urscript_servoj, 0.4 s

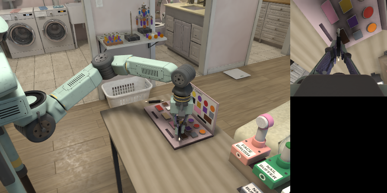R joints -15 110 88 86 71 93 62, 707 -274 913, 0 0 -100, 72 -69 0, 10. Torso joints 587. Base. Camera 202 -755 1492, 49 70 -52, 81 -59 -3
servoj([-0.2663, 1.9112, 1.5372, 1.5005, 1.2337, 1.6274, 1.0864])
rq_move(233)
set_torso([0.587])
set_base([0.000, 0.000, 0.0000])

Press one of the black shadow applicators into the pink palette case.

servoj([-0.3671, 1.9372, 1.5404, 1.5890, 1.2040, 1.5952, 0.8053])
rq_move(254)
